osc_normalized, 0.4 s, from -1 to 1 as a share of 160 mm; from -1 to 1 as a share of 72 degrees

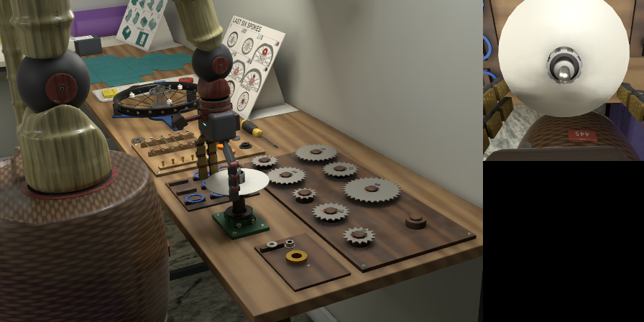R 342 49 898, -1 0 -100, 10 -100 0, 129. Camera -1 -1190 1487, 28 88 -38, 94 -32 -6

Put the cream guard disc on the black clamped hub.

[0.000, -0.001, -0.063, 0.000, 0.000, 0.000, -0.85]
